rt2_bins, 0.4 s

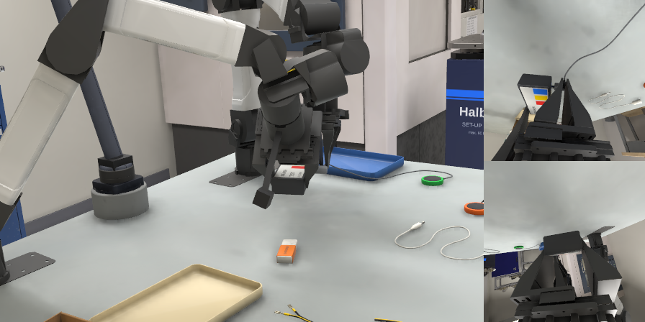R 308 107 73, -36 61 -71, -88 -48 4, 52. L 302 216 75, 11 -22 -97, 90 43 1, 6. Camera 910 -679 392, -64 72 -27, 76 65 -7

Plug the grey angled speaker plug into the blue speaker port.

0 129 127 129 130 129 128 114 129 127 130 133 124 126 255
